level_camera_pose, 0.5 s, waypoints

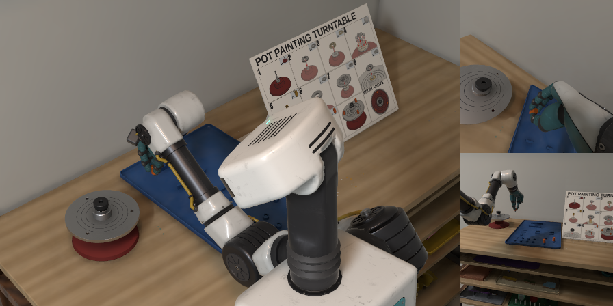R -166 1046 1287, 1 100 0, -60 1 80, 4, tips 14 37 124, 24 54 126, 6 58 125, -10 43 56, -22 42 51. Base. Camera 1930, 0 62 79, 100 0 0
R458761572501600500440501580004t500500500i500500500m500500500r500500500l500500500 B500500500

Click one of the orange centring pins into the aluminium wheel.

R427762567500600500436501577000t502515495i498492497m501493496
